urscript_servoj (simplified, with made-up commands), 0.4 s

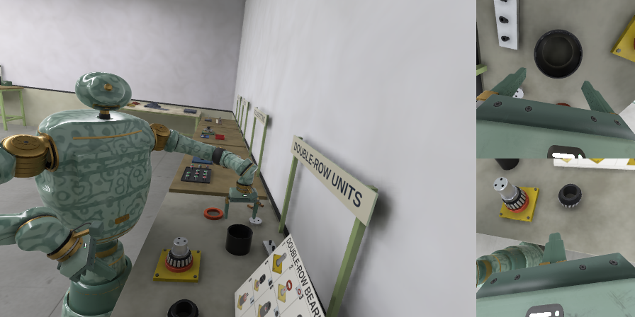R joints 68 76 -75 130 94 -52 9, 414 -213 157, 35 54 -76, 84 -54 0, 0. L joints 70 50 -62 95 117 -123 34, 499 308 137, 0 0 -100, -74 -67 -1, 110. Torso joints 369. Base. Camera 912 -508 667, -47 83 -29, 84 52 13
right: servoj([1.1822, 1.3339, -1.3119, 2.2733, 1.6417, -0.9104, 0.1504])
right: rq_move(255)
left: servoj([1.2253, 0.8779, -1.0801, 1.6519, 2.0386, -2.1435, 0.5916])
left: rq_move(1)
set_torso([0.369])
set_base([0.000, 0.000, 0.0000])

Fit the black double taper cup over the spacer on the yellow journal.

right: rq_move(254)
left: servoj([1.1445, 0.8580, -1.0647, 1.6189, 1.9303, -2.0628, 0.5195])
set_base([0.000, 0.000, -0.0005])
